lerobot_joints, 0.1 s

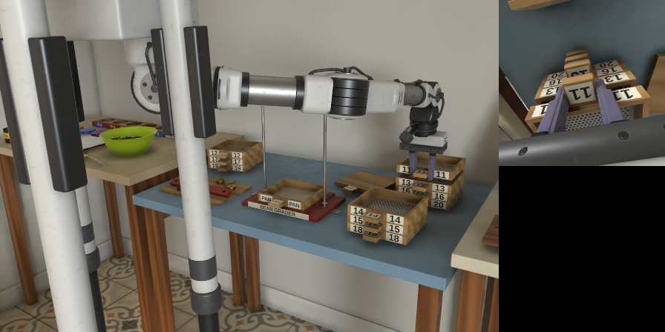R joints 64 84 -95 55 89 -75 -4, 802 -400 103, 13 -1 -99, 9 100 0, 35. Torso joints 671. Base. Camera -493 -633 535, 82 49 -30, 51 -86 -4
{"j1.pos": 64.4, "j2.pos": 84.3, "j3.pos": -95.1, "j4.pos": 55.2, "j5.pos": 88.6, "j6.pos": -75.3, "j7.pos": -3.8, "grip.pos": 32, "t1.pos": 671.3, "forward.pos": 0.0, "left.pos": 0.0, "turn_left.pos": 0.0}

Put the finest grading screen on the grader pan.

{"j1.pos": 66.2, "j2.pos": 86.3, "j3.pos": -94.2, "j4.pos": 60.2, "j5.pos": 89.0, "j6.pos": -77.0, "j7.pos": -0.7, "grip.pos": 0, "t1.pos": 671.0, "forward.pos": -0.1, "left.pos": 0.0, "turn_left.pos": 0.0}
